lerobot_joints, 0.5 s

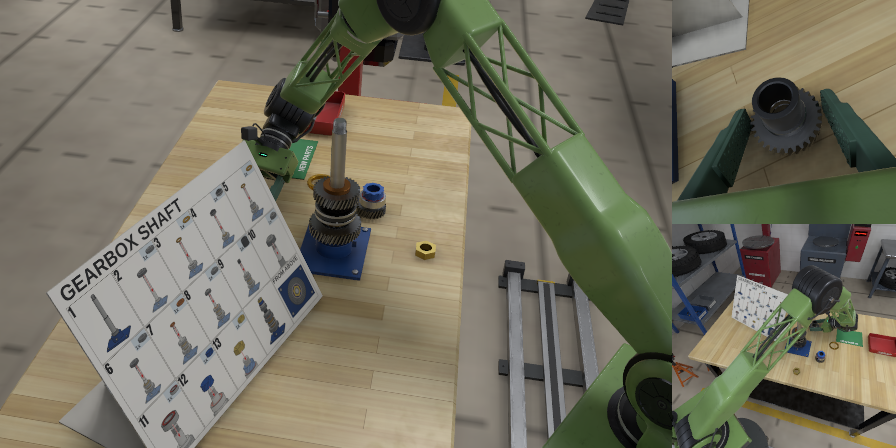R joints 7 50 92 53 76 35, 875 93 897, -23 81 -54, 96 27 0, 74. Torso joints 576. Base. Camera -21 924 1772, 50 -63 -60, -76 -65 4
{"j1.pos": 6.7, "j2.pos": 50.0, "j3.pos": 92.4, "j4.pos": 53.0, "j5.pos": 76.3, "j6.pos": 35.3, "grip.pos": 71, "t1.pos": 576.0, "forward.pos": 0.0, "left.pos": 0.0, "turn_left.pos": 0.0}

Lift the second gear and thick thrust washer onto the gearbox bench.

{"j1.pos": 7.7, "j2.pos": 49.8, "j3.pos": 91.2, "j4.pos": 52.0, "j5.pos": 77.7, "j6.pos": 36.0, "grip.pos": 94, "t1.pos": 575.9, "forward.pos": 0.0, "left.pos": 0.0, "turn_left.pos": 0.0}
